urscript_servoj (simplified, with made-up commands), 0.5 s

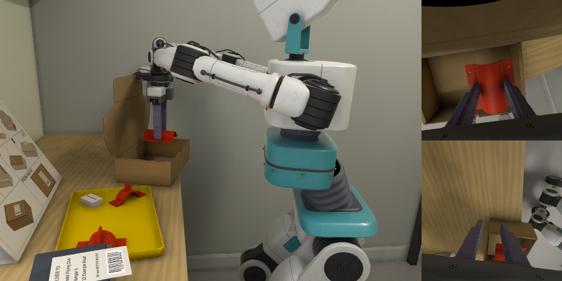R joints 103 41 -92 56 -64 95 -72, 578 -278 968, 0 37 -93, -100 0 1, 38. L joints 105 -10 -98 53 -72 89 -118, 498 -95 915, 0 -1 -100, 0 -100 1, 52. Torso joints 269. Base. Camera 181 967 1201, 12 -96 -27, -99 -14 3
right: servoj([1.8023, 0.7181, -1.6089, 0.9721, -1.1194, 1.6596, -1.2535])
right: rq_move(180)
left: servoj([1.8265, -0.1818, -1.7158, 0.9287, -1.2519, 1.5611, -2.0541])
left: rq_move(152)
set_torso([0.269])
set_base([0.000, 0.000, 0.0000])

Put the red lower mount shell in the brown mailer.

left: servoj([1.7195, -0.1839, -1.8171, 0.9689, -1.2891, 1.4241, -2.0311])
left: rq_move(162)
set_base([0.000, 0.000, -0.0004])
